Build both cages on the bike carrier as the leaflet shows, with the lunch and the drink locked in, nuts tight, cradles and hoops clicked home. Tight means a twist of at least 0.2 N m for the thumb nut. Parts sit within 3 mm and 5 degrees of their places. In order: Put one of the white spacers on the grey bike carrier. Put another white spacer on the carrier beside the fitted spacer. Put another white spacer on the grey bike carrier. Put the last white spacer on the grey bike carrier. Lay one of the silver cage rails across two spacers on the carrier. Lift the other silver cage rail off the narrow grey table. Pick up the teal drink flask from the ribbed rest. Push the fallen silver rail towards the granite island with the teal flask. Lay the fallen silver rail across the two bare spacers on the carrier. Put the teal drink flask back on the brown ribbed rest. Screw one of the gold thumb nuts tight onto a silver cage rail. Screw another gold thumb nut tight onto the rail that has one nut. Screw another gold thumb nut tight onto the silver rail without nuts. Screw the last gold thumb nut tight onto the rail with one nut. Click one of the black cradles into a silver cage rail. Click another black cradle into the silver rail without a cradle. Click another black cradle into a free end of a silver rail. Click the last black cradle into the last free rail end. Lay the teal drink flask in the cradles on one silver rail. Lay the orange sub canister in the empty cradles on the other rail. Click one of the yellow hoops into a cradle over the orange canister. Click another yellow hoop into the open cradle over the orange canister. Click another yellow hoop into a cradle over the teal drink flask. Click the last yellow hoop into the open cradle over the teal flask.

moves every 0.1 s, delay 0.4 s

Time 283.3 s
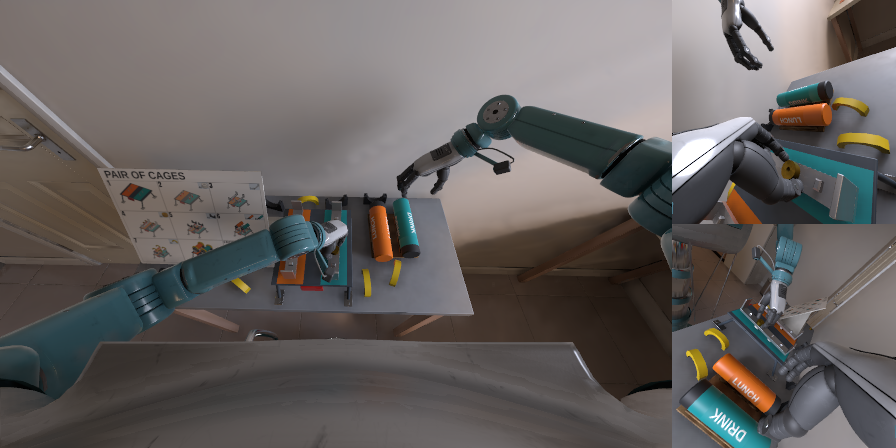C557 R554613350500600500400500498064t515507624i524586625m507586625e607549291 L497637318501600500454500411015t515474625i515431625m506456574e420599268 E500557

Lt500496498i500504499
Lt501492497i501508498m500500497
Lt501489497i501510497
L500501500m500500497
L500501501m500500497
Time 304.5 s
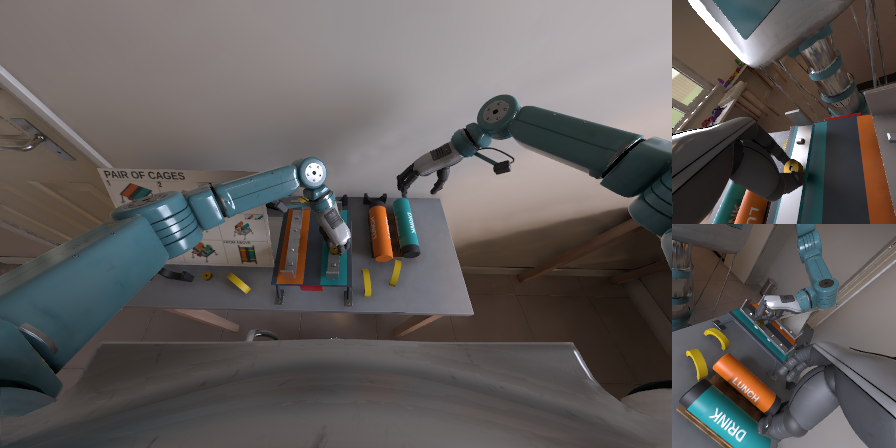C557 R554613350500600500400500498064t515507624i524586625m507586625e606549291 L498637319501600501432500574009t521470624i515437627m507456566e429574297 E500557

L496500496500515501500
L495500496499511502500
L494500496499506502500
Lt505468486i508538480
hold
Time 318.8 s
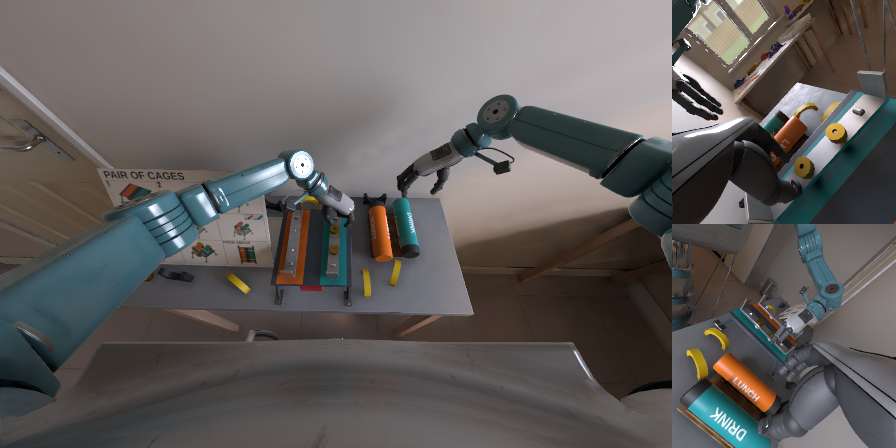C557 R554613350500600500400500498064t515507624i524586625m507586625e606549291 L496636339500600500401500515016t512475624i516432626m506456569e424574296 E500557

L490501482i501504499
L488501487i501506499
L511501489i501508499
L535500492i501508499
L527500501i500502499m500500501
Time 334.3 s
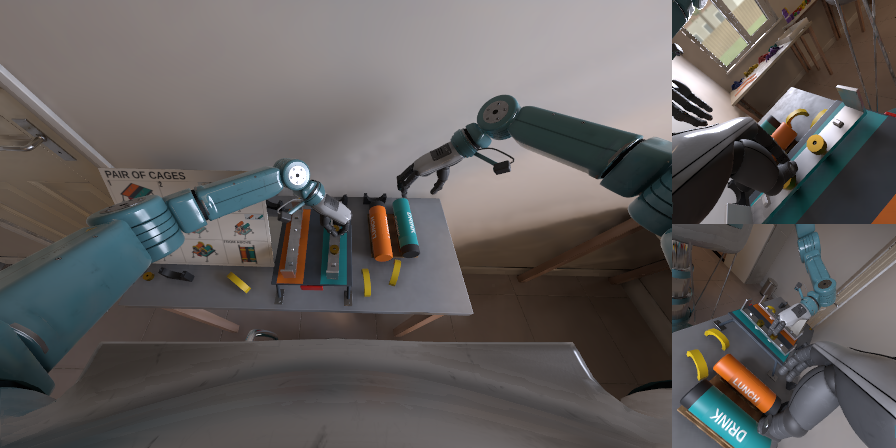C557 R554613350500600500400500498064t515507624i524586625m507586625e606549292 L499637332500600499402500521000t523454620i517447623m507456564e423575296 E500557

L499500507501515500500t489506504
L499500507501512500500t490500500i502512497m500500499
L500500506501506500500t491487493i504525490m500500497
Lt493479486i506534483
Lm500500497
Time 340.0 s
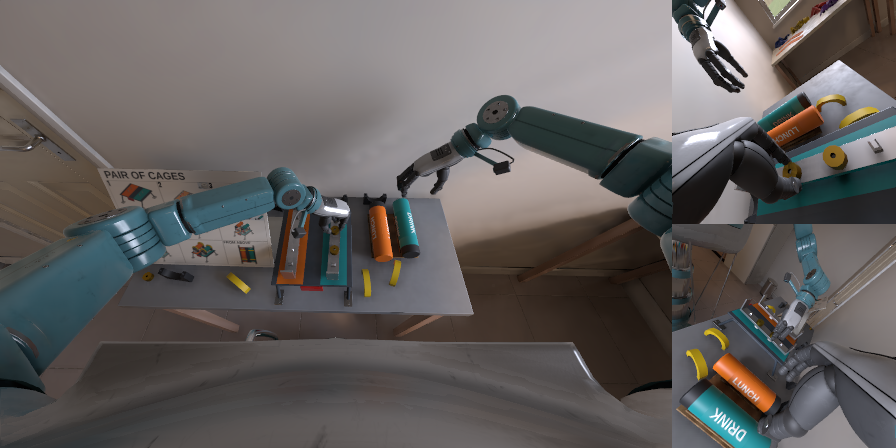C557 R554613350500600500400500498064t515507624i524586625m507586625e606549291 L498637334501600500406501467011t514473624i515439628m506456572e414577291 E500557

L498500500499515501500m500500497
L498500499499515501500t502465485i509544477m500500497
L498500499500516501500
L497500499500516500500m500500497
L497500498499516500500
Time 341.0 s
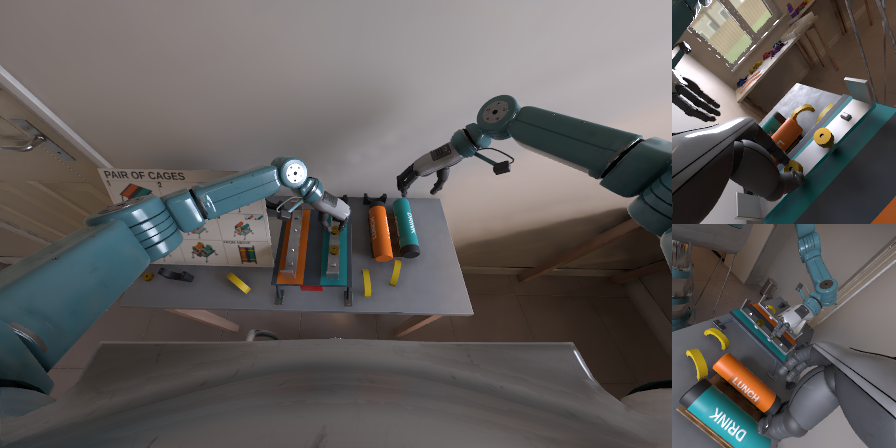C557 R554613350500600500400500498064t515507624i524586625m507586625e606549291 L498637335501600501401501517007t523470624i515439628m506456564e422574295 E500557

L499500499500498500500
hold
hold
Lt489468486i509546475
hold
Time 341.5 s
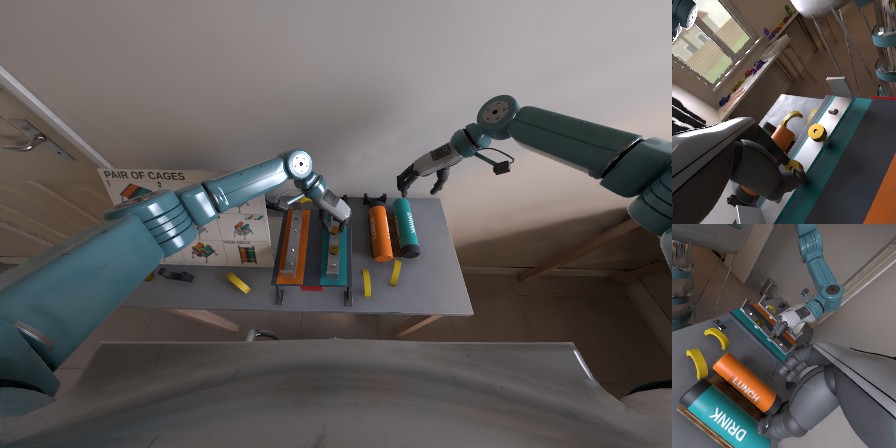C557 R554613350500600500400500498064t515507624i524586625m507586625e606549291 L498637335501600501405501530007t525470624i515439628m506455563e426574296 E500557

Lt493480493i505530488
L499499500t499496499i501505499
Lt500501500i500499500
Lt500501500i500499500
Lt499502500i500499500
Lt499503500i500499500
L500500499500500500500t496507500i499494498m500501503
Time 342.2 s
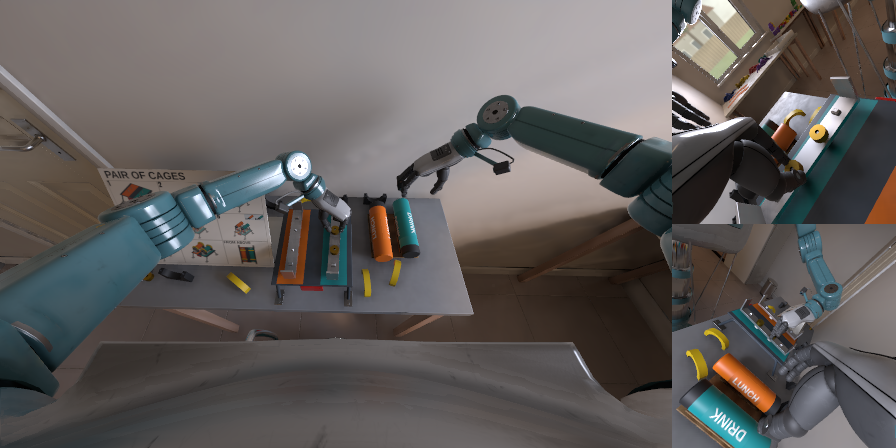C557 R554613350500600500400500498064t515507624i524586625m507586625e606549291 L498637335501600501404501528009t525470624i515438628m506455563e426574296 E500557

Lt494511500i500488496m500502504
L500500500t493508500i500490496m500501508
Lt494503501i500496499m500500505
Lt496498501i500502501m500500506
Lt498496500m500500504
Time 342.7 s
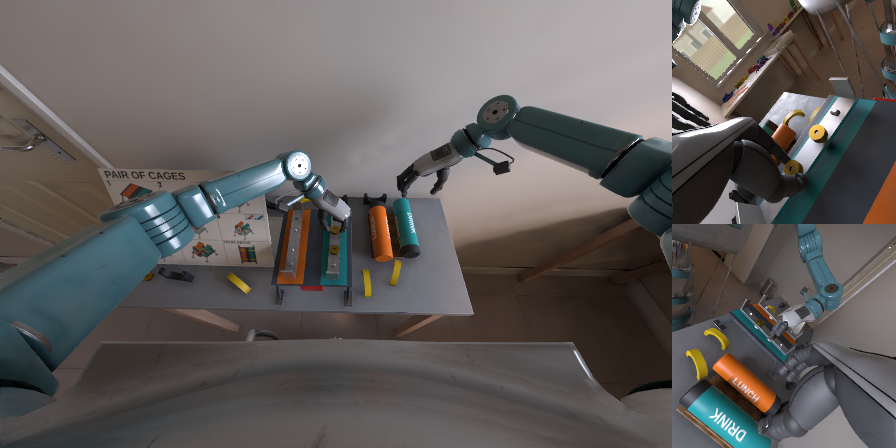C557 R554613350500600500400500498064t515507624i524586625m507586625e606549291 L498637335501600501404500529018t522477624i514432626m507456565e426574296 E500557

Lm500500502
Lt499498500m500500502
hold
L500500499500498500500
L500500498499491501500
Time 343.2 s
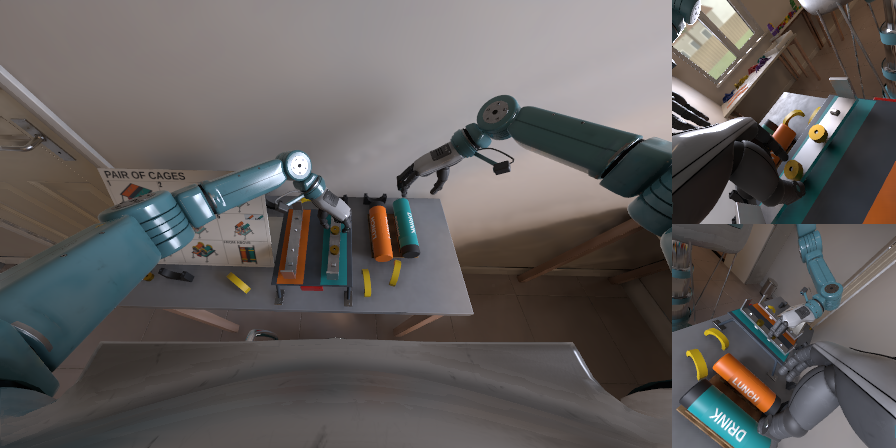C557 R554613350500600500400500498064t515507624i524586625m507586625e606549291 L498636335501600501404501529020t516478624i515428626m507457573e426574296 E500557

L499501498499483501500
L499501499499475500500
L499500499500470500500t500495500i500506500
L500500499500467500500t500494500i500507500
L500500500500472499500i501507500
L501499500500485499500t500495500i501507500
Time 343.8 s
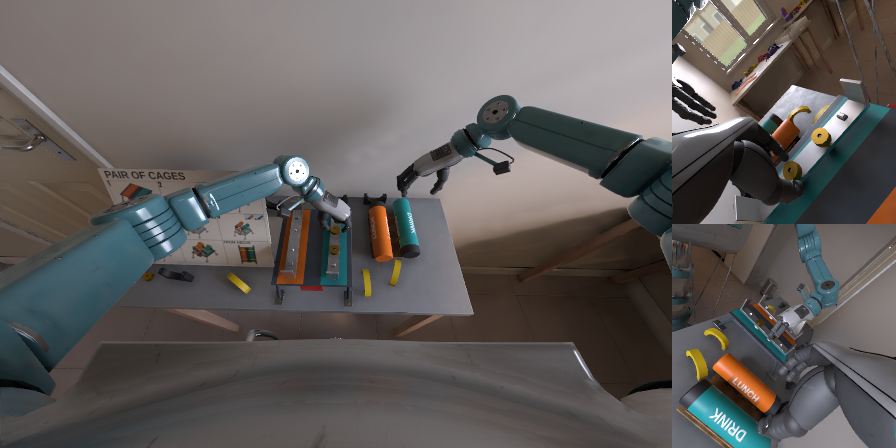C557 R554613350500600500400500498064t515507624i524586625m507586625e606549291 L498637334500600500400500506020t515477625i515429626m507457574e420575294 E500557

L500499500500495500500t500495500i500502500
L500500500t500496499i500505499
Lt501492497i501509497m500500498
L500500500500502500500t502485495i503517494m500500497
L500500500500508500500t504473490i505527489
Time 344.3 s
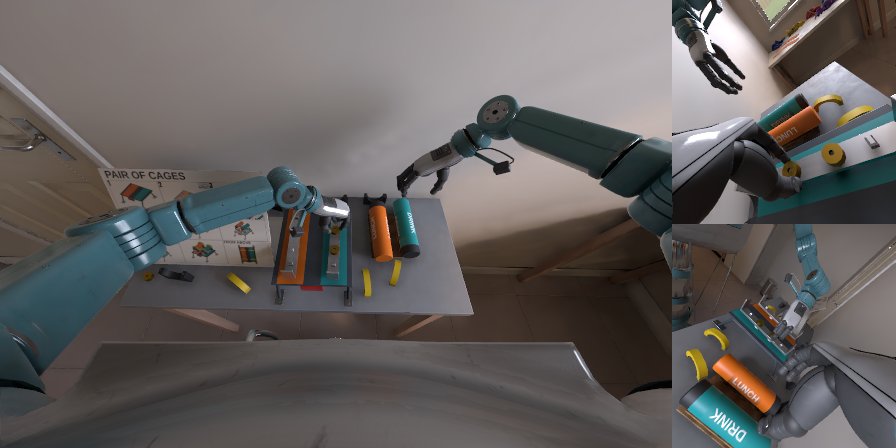C557 R554613350500600500400500498064t515507624i524586625m507586625e606549291 L498636334500600500405500469011t515472625i515435626m507457574e414577291 E500557

L500500500500513500500t505465485i507534483m500500497
L500500500500515500500m500500497
L500499500500515500500t504465485i507534483m500500497
L500499500500515500500m500500497
L500500500499515500500m500500497
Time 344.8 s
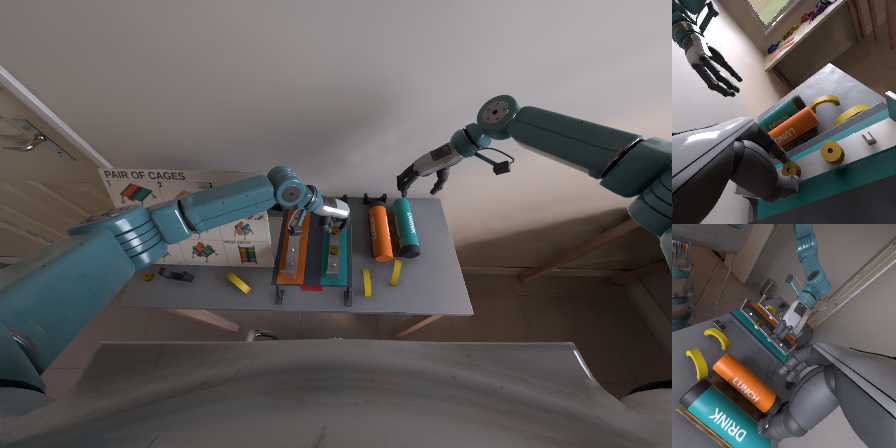C557 R554613350500600500400500498064t515507624i524586625m507586625e606549291 L498637334500600500402500479008t516470624i515437625m507457571e416576292 E500557

L500500499499515500500
L500500498500515500500t499466485m500500497
L500500498500515500500e511495506
L500500498500514500500t496467485i507535483m500500497
L500500498500511501500
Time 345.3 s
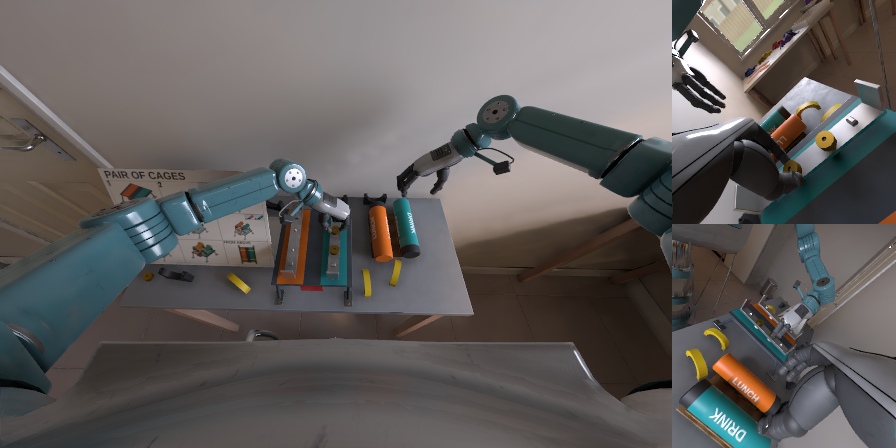C557 R554613350500600500400500498064t515507624i524586625m507586625e606549291 L498637334500600500400500506007t521469624i515437625m507456567e420575294 E500557

L500500498500507501500
L500500498500506500500t494468485i507535482m500499499
L499500498500506500500
L499500498499506501500t492468485
L500500498499505501500
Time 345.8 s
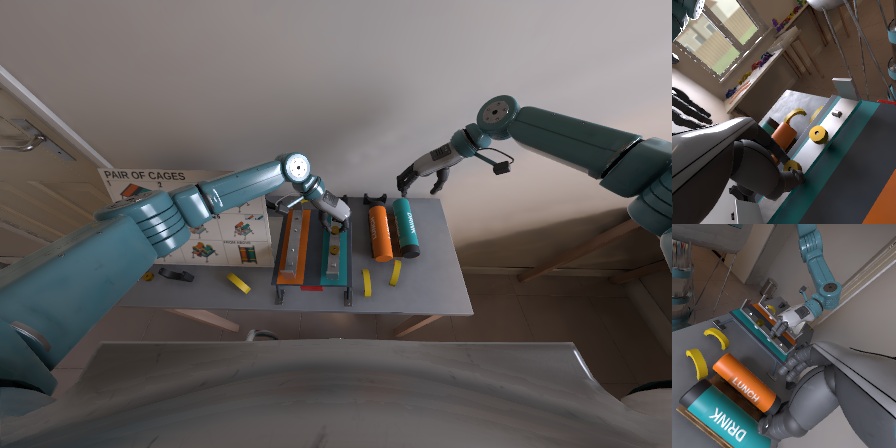C557 R554613350500600500400500498064t515507624i524586625m507586625e606549291 L498637334500600500404500526007t523469624i515437626m507456563e425573296 E500557

L500500498500505501500
L499500498500506500500
L499500499500506500500t491468485i507536482
L499500499500506501500
L500500500500498500500t490468485i507536481
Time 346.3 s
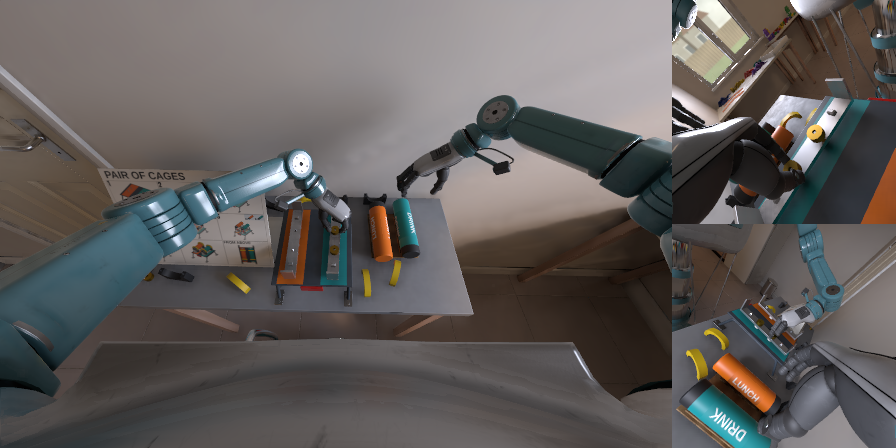C557 R554613350500600500400500498064t515507624i524586625m507586625e606549291 L498637334500600500406500535007t523468624i515437625m507455562e428573297 E500557

hold
hold
Lt489468485
hold
L500500499500505500500
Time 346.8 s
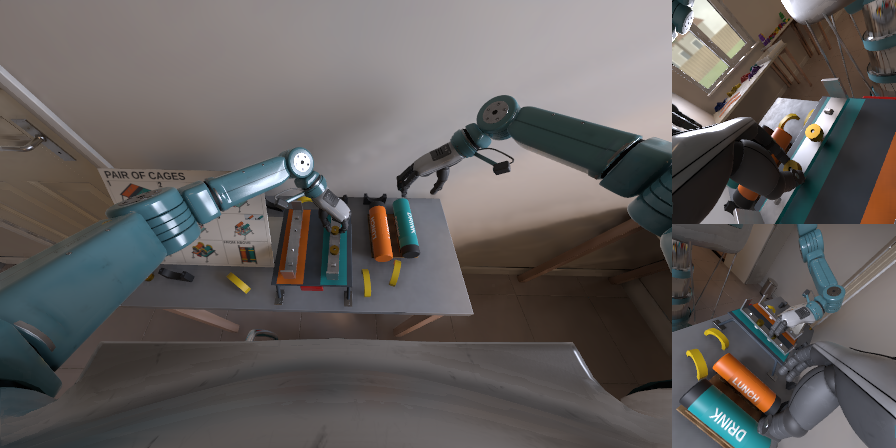C557 R554613350500600500400500498064t515507624i524586625m507586625e607549291 L498637335501600500407501536007t522468624i515437626m507455562e428573297 E500557

L500499499500513500500
L500499498500514500500t488468485
L500499498500508500500
hold
hold
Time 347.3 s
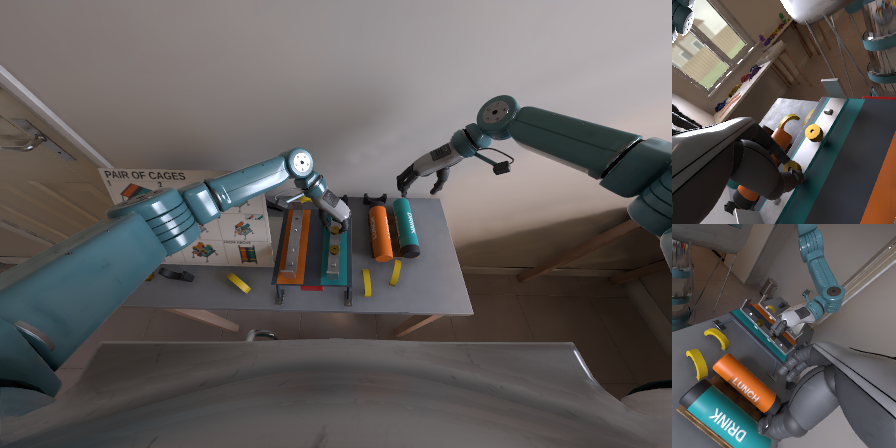C557 R554613350500600500400500498064t515507624i524586625m507586625e606549291 L498637334501600500410501543007t522469624i515437626m507455562e430573298 E500557

hold
L503499506501508500500
L503499506501514500500
L503499506501511500500
hold
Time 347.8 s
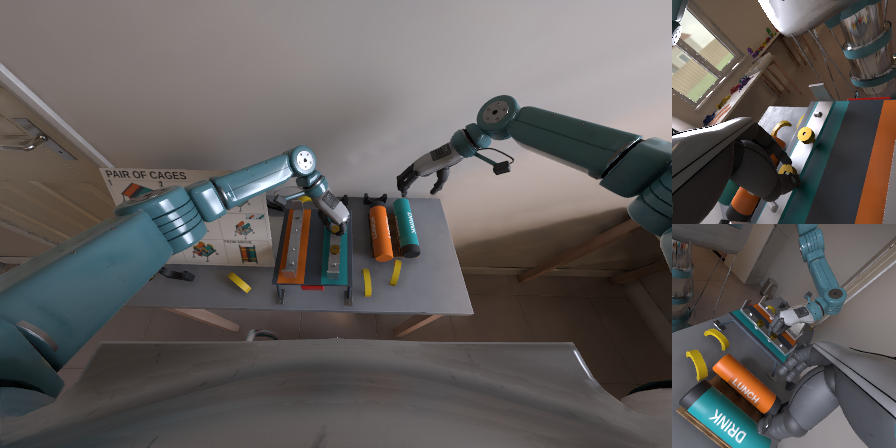C557 R554613350501600500400501498064t515507624i524586625m507586625e607550292 L497637333501600499413501549005t515468624i517440625m507455562e432573299 E500557

L504499505
hold
L504499505502502499500
L503499506502508499500
L504499506501514499500
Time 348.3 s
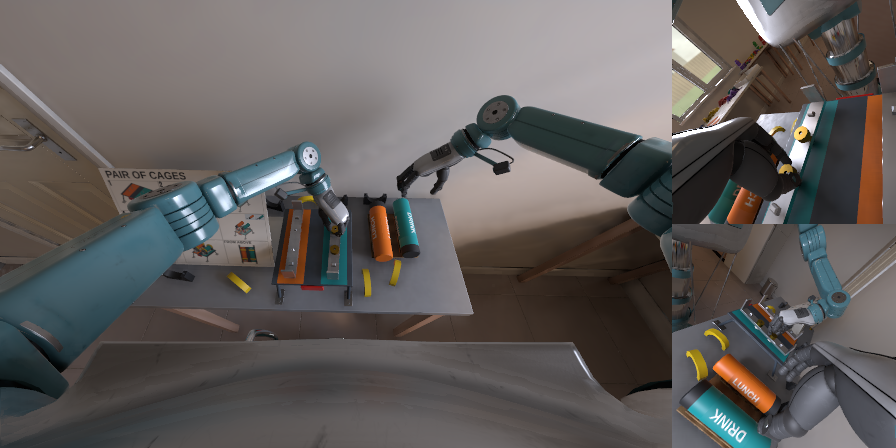C557 R554613350501600500400501498064t515507624i524586625m507586625e607550292 L497637333500600499420501561005t516468624i516440625m507455562e437571300 E500557

L504499505501511499500
hold
Lt501468485i506531484
hold
L501501501500500500500
hold
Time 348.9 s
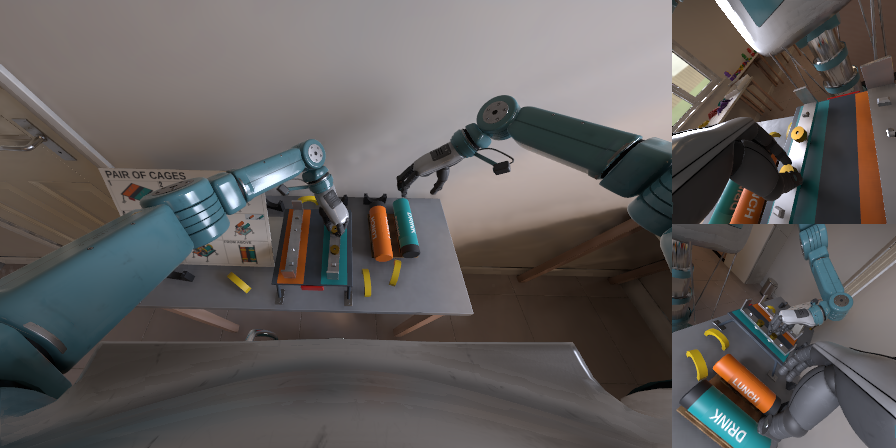C557 R554613350501600500400501498064t515507624i524586625m507586625e607549292 L497637333501600499430501571005t519468624i516440625m507455562e442570300 E500557

L500500501t496470486i506531484
hold
hold
Lt498484492i505524487
Li504523487
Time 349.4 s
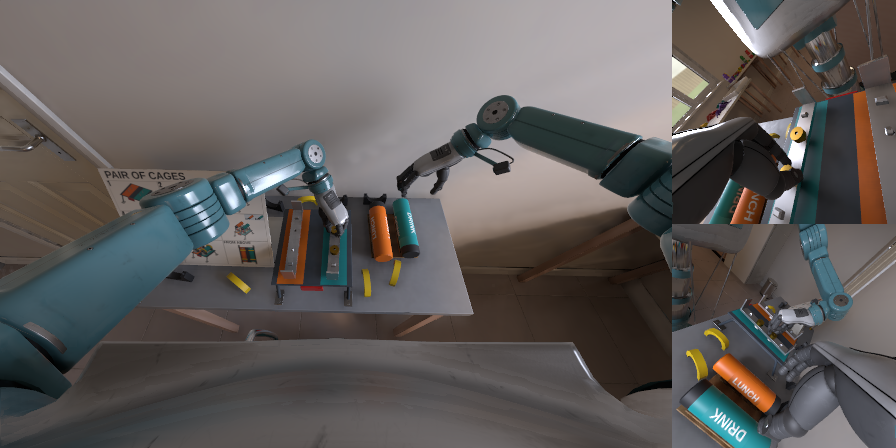C557 R554613350500600500400500498064t515507624i524586625m507586625e607549291 L497637333501600499430501572002t522466623i516441625m507455562e442570300 E500557

L502498507t497488493i504520489m500500501
L503497509502499500500t495503499i501506497m499499503
L503497510t493521504i498486503m499501510
L503497511t493529505i497477505m500501507
L503497510502499499500t492530506i496475505
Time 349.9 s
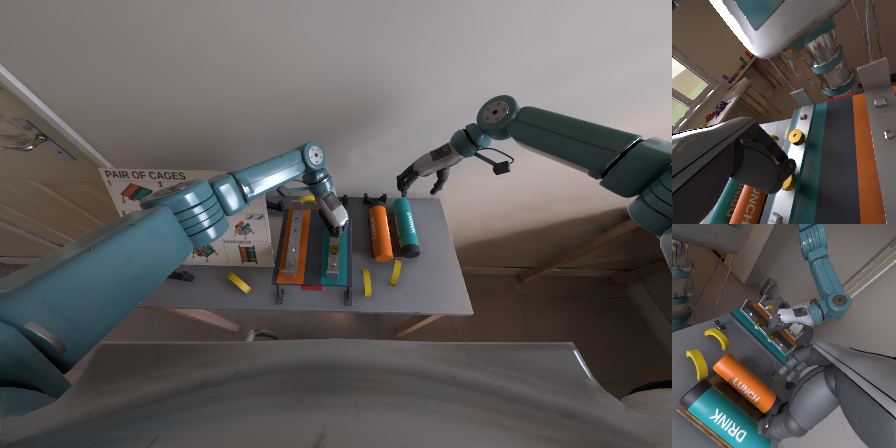C557 R554613350501600500400501498064t515507624i524586625m507586625e607549292 L497637332500600498430502572000t523451618i517449623m507455562e442571300 E500557

Lt488531506i498484502m500500502
Lt486527505i499496500m500500502
Lt492512502
Lt499498501i500502500m500500502
Lt502492500m500500502
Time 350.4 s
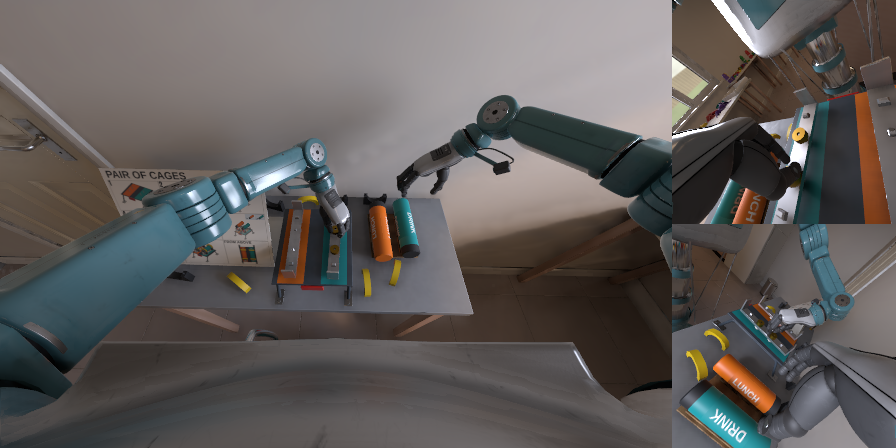C557 R554613350501600500400501498064t515507624i524586625m507586625e607550292 L498636334501600500430501572011t524468621i514426627m507456570e443570301 E500557

Lt503492500
Lt502495500
hold
hold
Lt500499500
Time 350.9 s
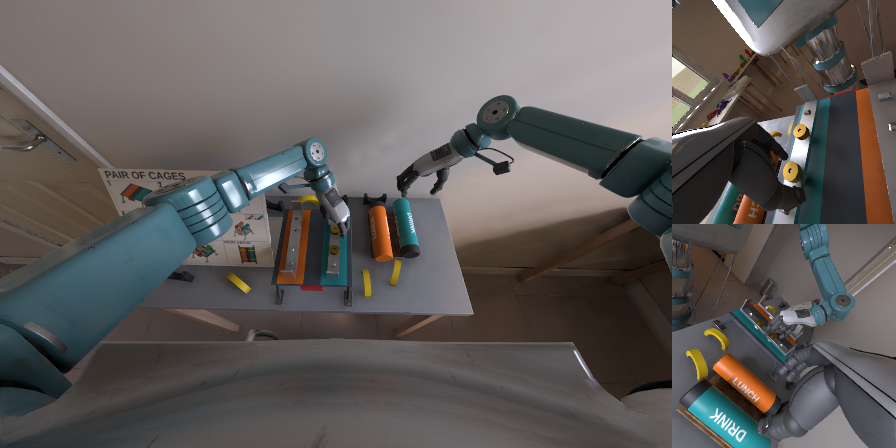C557 R554613350500600500400500498064t515507624i524586625m507586625e606549291 L498637334501600500430501571026t514482624i514425627m507457573e443569300 E500557

L500500500500497500500
L499500500500491501500
L499501500500481501500
L499501501500470500500
L499501501500462500500
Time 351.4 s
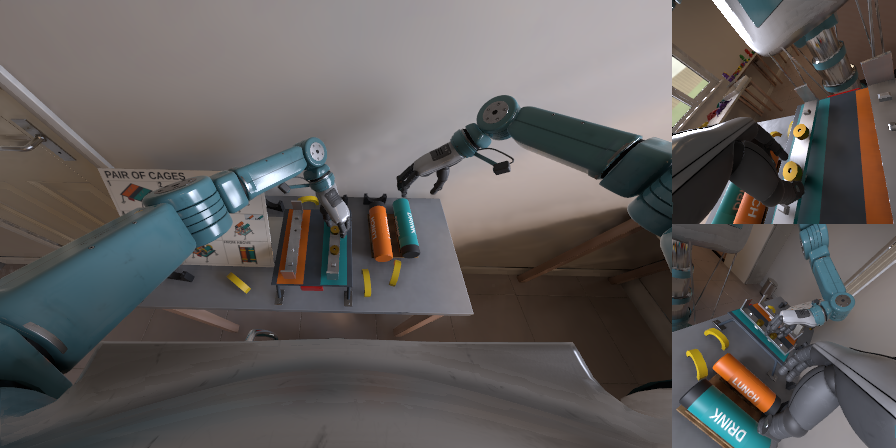C557 R554613350500600500400500498064t515507624i524586625m507586625e606549291 L498637334501600500429500570022t515478624i514425627m507457574e442570300 E500557

L500500500500459500500e458508488
L500499499500459500500t500496500i501513500
L500500499500459499500
L501500499500467498500t500496500i501514500
L501499500500483499500t500496500
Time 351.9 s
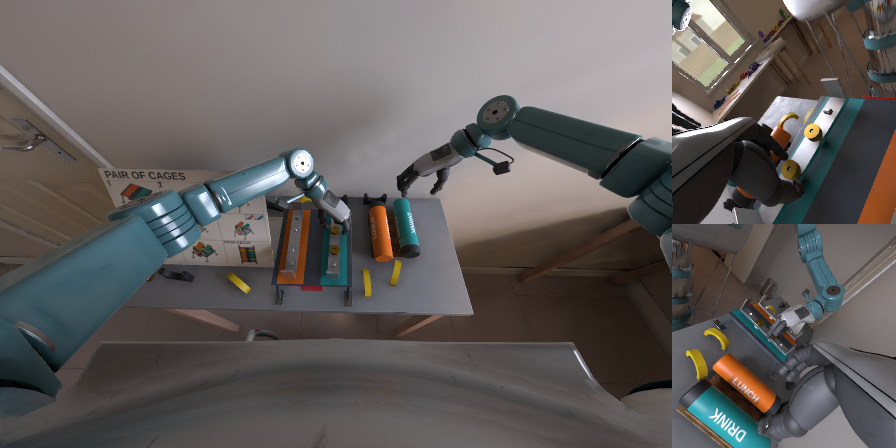C557 R554613350500600500400500498064t515507624i524586625m507586625e607549291 L498637334499600500402499522022t515478624i514425627m507457574e424575296 E500557

L500500501499495500500t500496500
L499500501t500501500i501508499
L499500500500500500500t500497499i502515497
Lt500492498i503519495m500500497
Lt500489497i503521494
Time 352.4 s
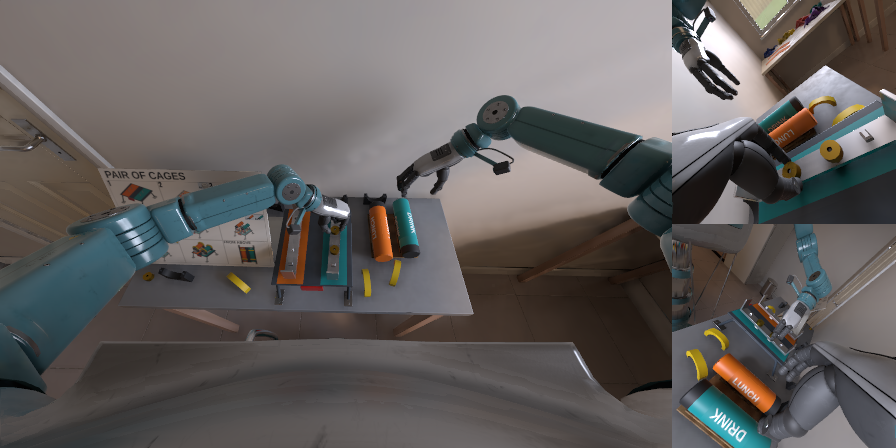C557 R554613350500600500400500498064t515507624i524586625m507586625e606549291 L498637334500600500403500477012t515474625i515436628m507456574e415576292 E500557

L498500501500503500500t502481494i505527490m500500497
L497500501500508501500t503470489i507537483m500500497
L497500501500513501500t504464485i509543478m500500497
L497500501500515501500i509543477m500500497
L497500501500515500500i509543477m500500497
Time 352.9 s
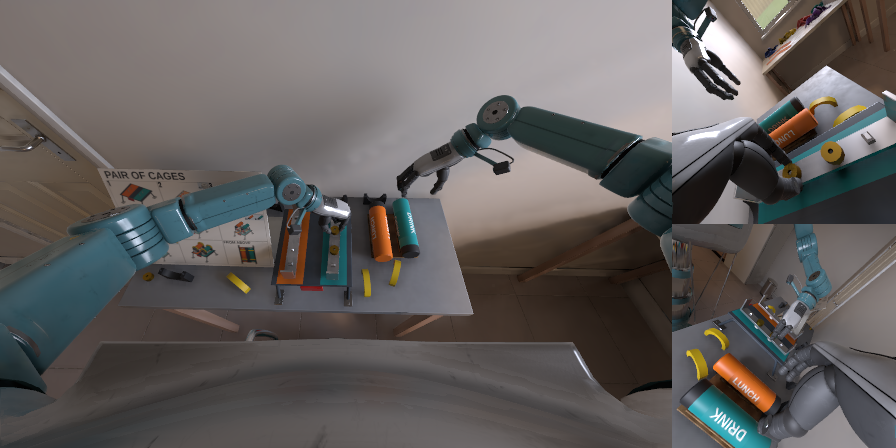C557 R554613350500600500400500498064t515507624i524586625m507586625e606549291 L498637334501600500402501478011t515474624i515439628m507456571e415576292 E500557

L498500501500516500500t499467486m500500497
L498500501500516501500m500500497
L498500501500516501500
L498500501499516501500i509544477m500499497
L498500501499515501500
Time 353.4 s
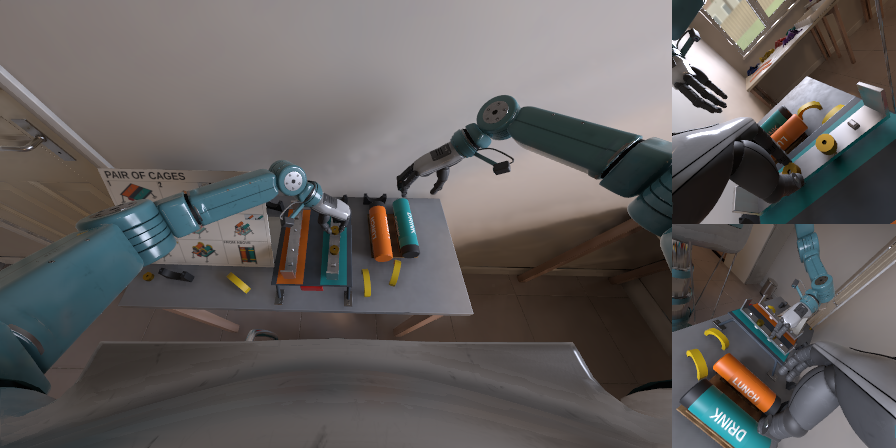C557 R554613350500600500400500498064t515507624i524586625m507586625e606549291 L498637334501600501400501504008t521471624i515440628m507456567e419575294 E500557

L498500500500515501500
L498500500500516500500t495468486i509545476
L498500500500517501500
L498500500500516501500t492469487
L498500499500514501500
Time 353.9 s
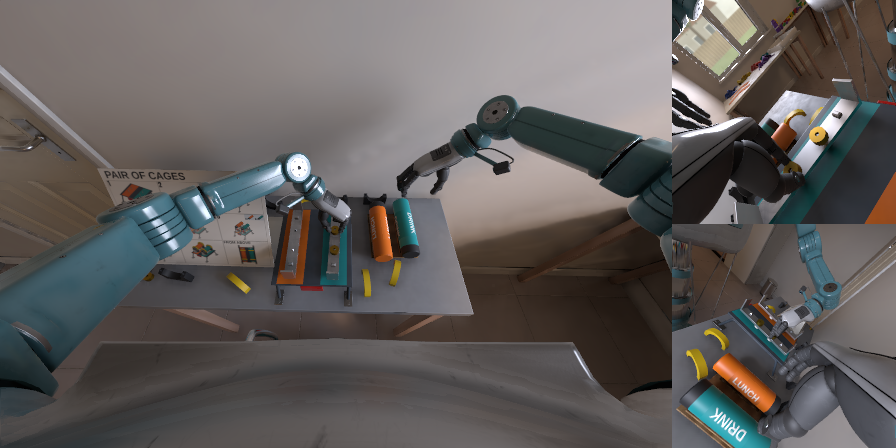C557 R554613350500600500400500498064t515507624i524586625m507586625e606549291 L498637334500600500405500530008t522470624i515439628m507455563e426574296 E500557

L497500499499511501500
L497500499499508501500t489470486i509545475
L500500500500500500500
hold
hold
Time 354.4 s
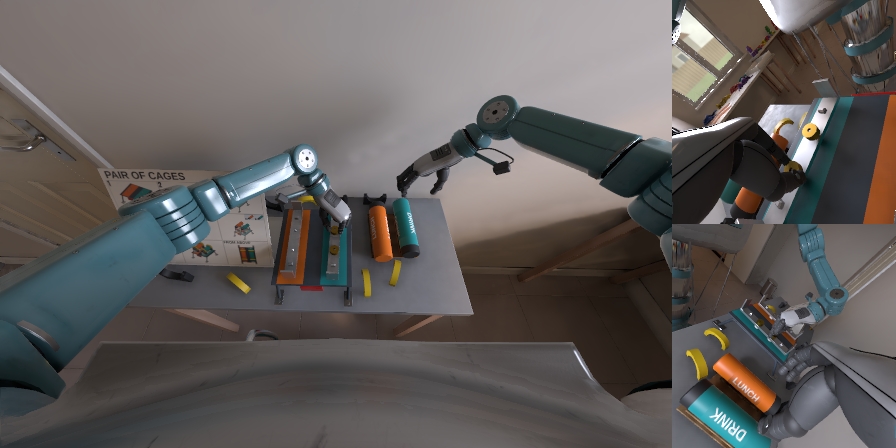C557 R554613350500600500400500498064t515507624i524586625m507586625e606549291 L498637334501600500414500552007t525469623i515439628m507455563e434572298 E500557

Lt487469486i509545475
hold
Lt492471488i508541479
Lt494487496i504520493
L498499500t500501500i500499500
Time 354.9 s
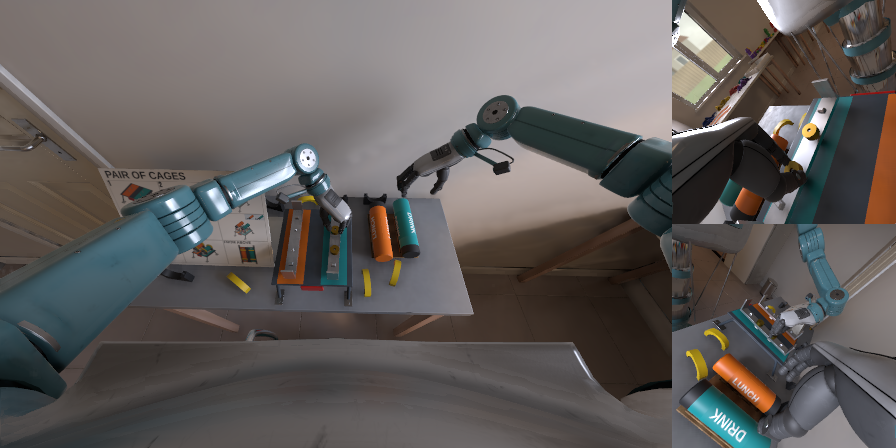C557 R554613350500600500400500498064t515507624i524586625m507586625e606549291 L499637334501600501414501551008t525471623i515440627m507455563e434573298 E500557

hold
Lt499502500i499499500
Lt499503500i500500499
Lt500504500i500499499
Lt495509501i500491497m500502503
Lt493509501i500489496m500501507
Lt492506501m500500506
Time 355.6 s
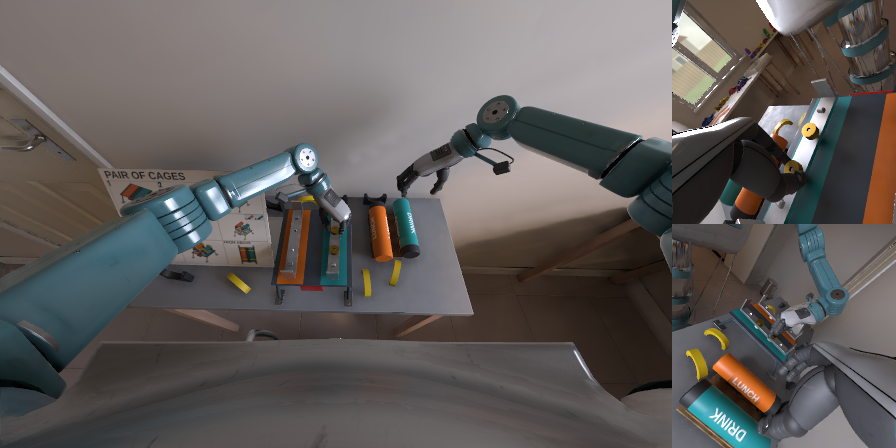C557 R554613350500600500400500498064t515507624i524586625m507586625e606549291 L498637335501600501414500551011t525472623i515436628m507455563e434573298 E500557

Lt494501501i500498500m500500506
L501500500t496497500i500502501m499500505
Lt498496500
Li500503501m500500503
hold
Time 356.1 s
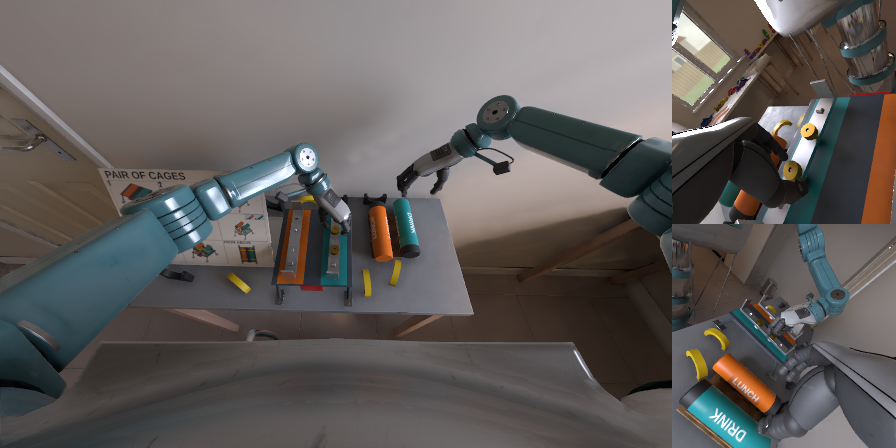C557 R554613350500600500400500498064t515507624i524586625m507586625e606549291 L498637334501600500414500552025t518481624i515426624m507456569e434572298 E500557

hold
R500492500 L499492497
R500480500 L496482493
R500466500 L492472484
R499456500 L487467473
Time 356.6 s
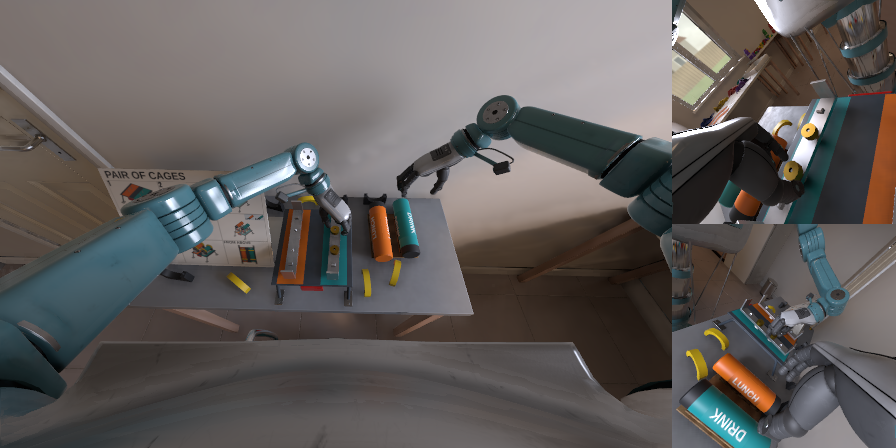C557 R554613350500600500400500498064t515507624i524586625m507586625e606549291 L498637334501600500414500552020t515478624i515429626m507457574e434572298 E500557

R499451500 L484464467
R500451500e503476500 L484463466e462489494
R500458500 L485464466e467486494
R500469500 L486465466
R500483500 L488470471499500501500
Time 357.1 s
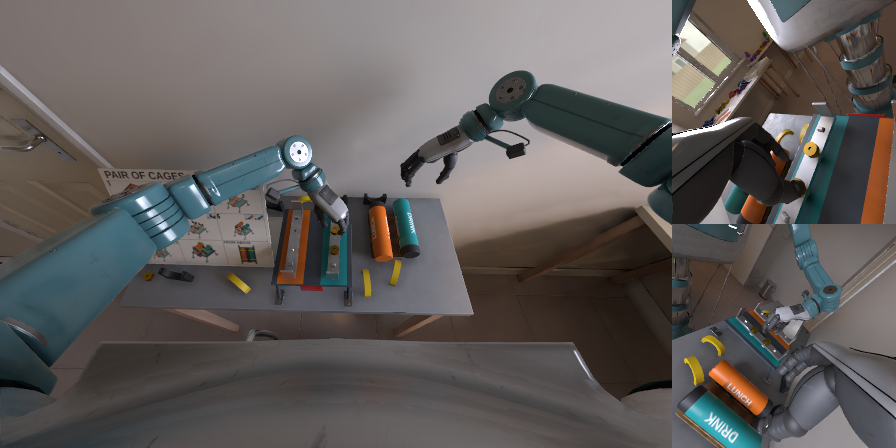C557 R554597350500600500400500498064t515507624i524586625m507586625e609542291 L494624326501600501414500552019t515477624i515429626m507457574e418570297 E500557

R500494500 L492478478
L496488488
L498496495
hold
L500500500
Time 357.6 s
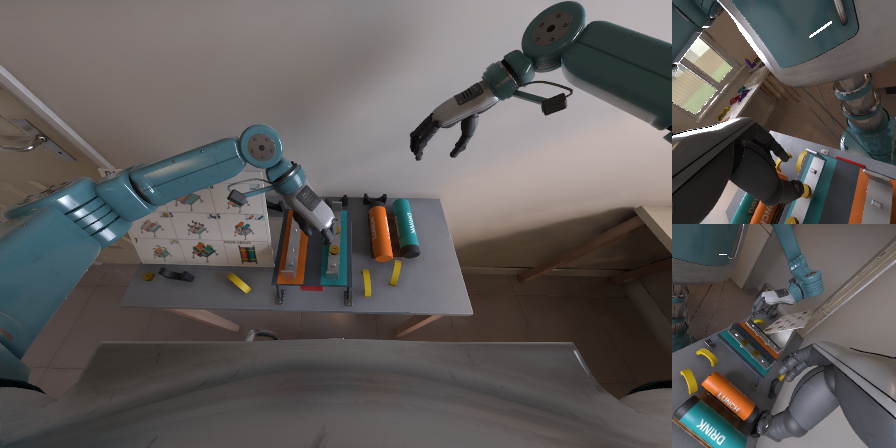C557 R554581350500600500400500498064t515507624i524586625m507586625e609535291 L487606309500600501414499552019t515477624i515429626m507457574e404564294 E500557

hold
B500504500
B501513500
B502524500
B503535500
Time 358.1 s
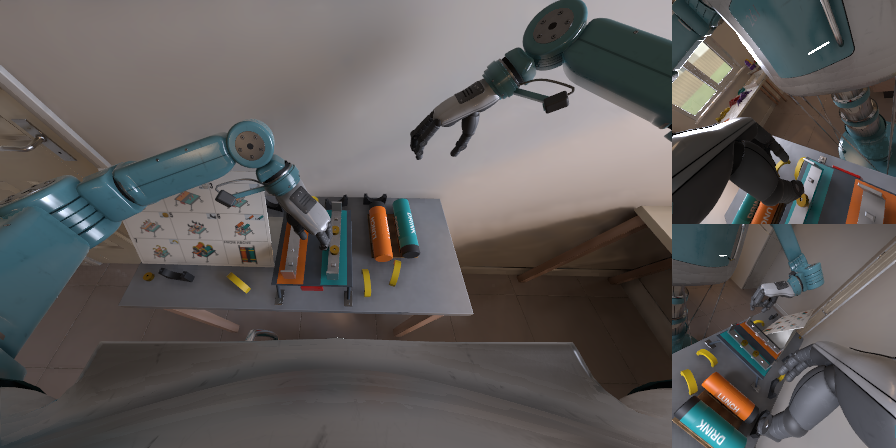C557 R554581350500600500400500498064t515507624i524586625m507586625e609535291 L486604307500600500414500552019t515477624i515429626m507457574e403564293 E500557

B504545500
B505553500
B506559500
B506562500
B506564500
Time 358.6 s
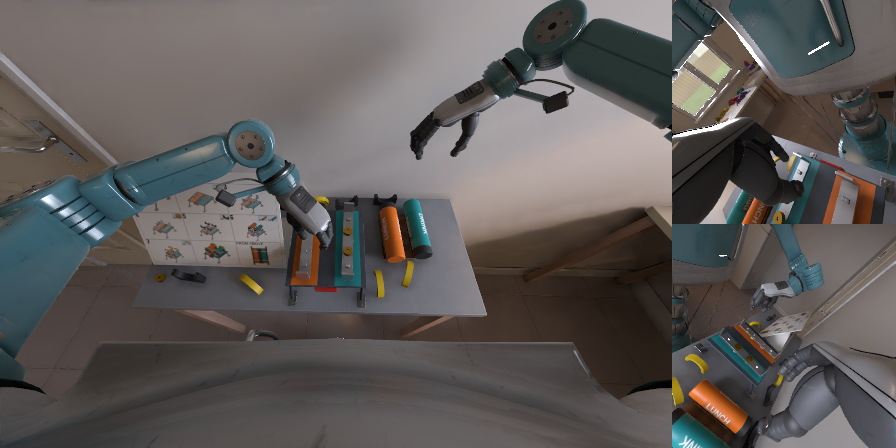C557 R553581350500600500400500498064t515507624i524586625m507586625e609535291 L486604307500600500414499552019t515477624i515429626m507457574e403564293 E500557

B505563500
B505560501
B505555501
B504548500
B503540500
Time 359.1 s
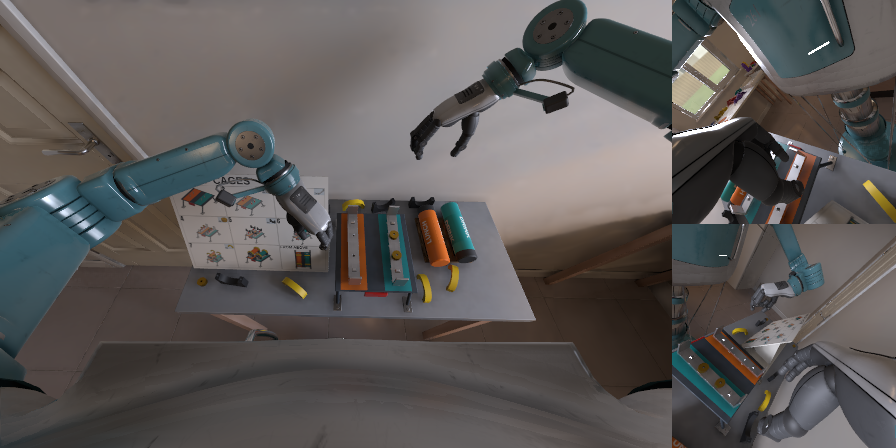C557 R554581350500600500400500498064t515507624i524586625m507586625e609535291 L486604307500600500414500552019t515477624i515429626m507457574e404564293 E500557

B503530500
B502519500
B501508500
hold
hold
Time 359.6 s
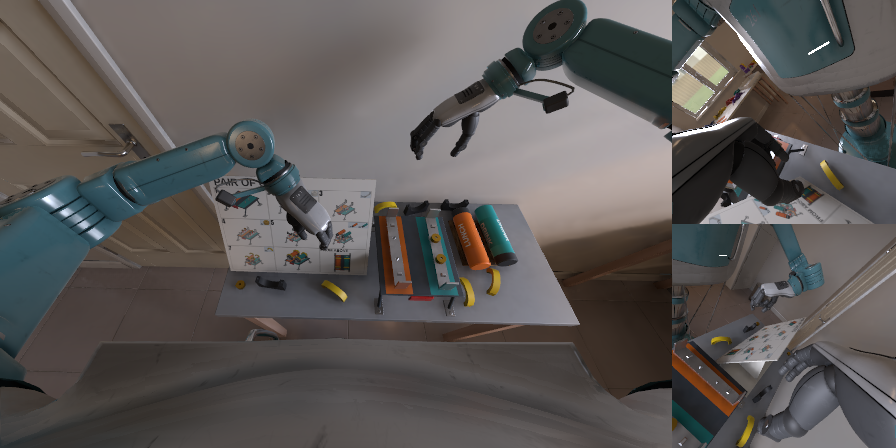C557 R554581350501600500400501498064t515507624i524586625m507586625e610535291 L487604307500600500414500552019t515477624i515429626m507457574e404564293 E500557

hold
hold
hold
hold
hold
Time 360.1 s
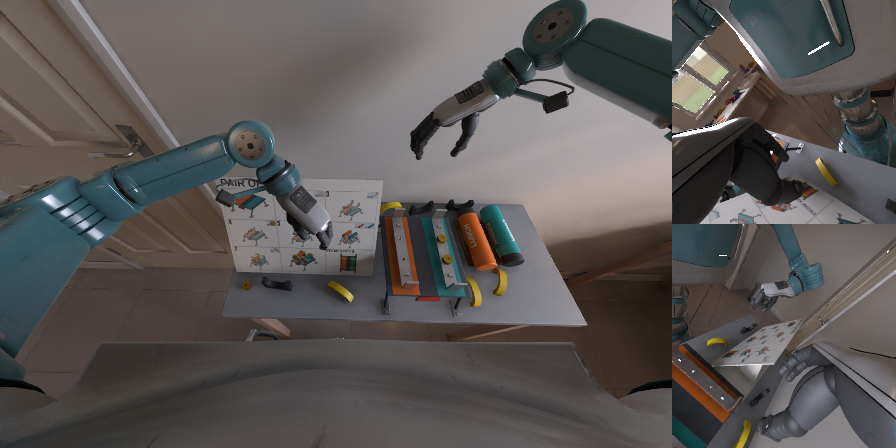C557 R554581350500600500400500498064t515507624i524586625m507586625e609535291 L486604307500600500414500552019t515477624i515429626m507457574e403564293 E500557

R500501500 L500501500
R500506500e499518501 L500506500e502512499
R500514500e499533502 L500514500e503525498
R500522501e499540503 L500520500e503531499
R500525501e499541503 L500524501e502532499
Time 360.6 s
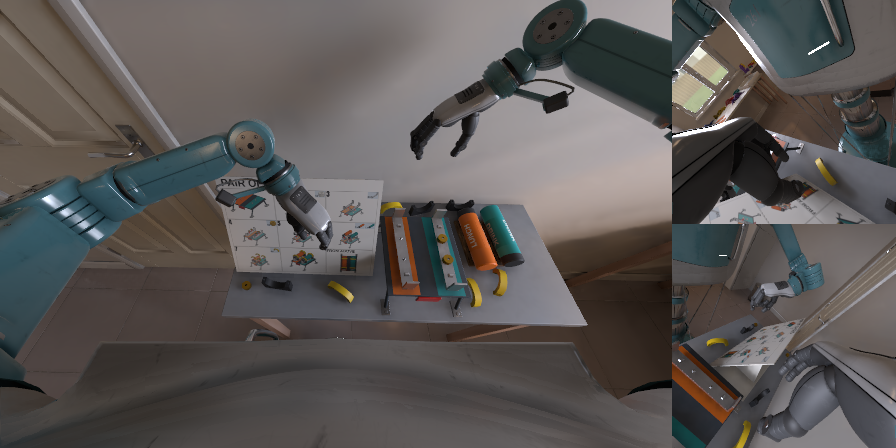C557 R554581350500600500400500498064t515507624i524586625m507586625e609535291 L486604307500600500414500552019t515477624i515429626m507457574e403564293 E500557

R500525501e499538503 L500525500e502531500
R500523500e499534503 L500524500e501529501
R500521500e500532503 L500522500e501527502
R500521500499500500500e500531503 L500520501e501526502
R500520500e500529503 L500520500499500500500e501526502
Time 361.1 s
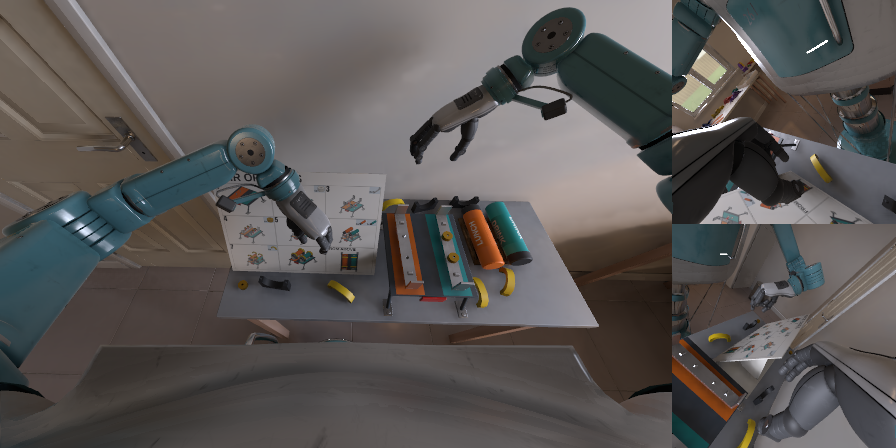C557 R554583348500600500400500499064t515507624i524586625m507586625e609546290 L486606305500600500414500552019t515477624i515429626m507457574e405570290 E500557

R500520500e500529503 L500520500e500525502
R500520500e501529503 L500520500e500525503
R500521500e500530503 L500521500e500526503
R500521500e500531503 L500521500e500527502
R500519500e500531503 L500520500e500526503
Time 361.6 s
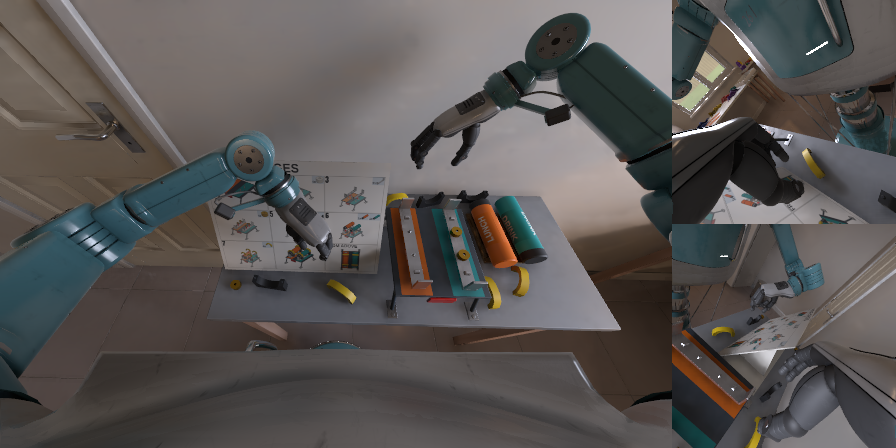C557 R554583344500600499400500498064t515507624i524586625m507586625e609551288 L486606301500600500414500552019t515477624i515429626m507457574e405573288 E500557

R500517499e500530504 L500517499501500500500e500525504
R500511499501500500500e499526504 L500511500e500521505
Re498517503 L500504500e501512502
hold
hold
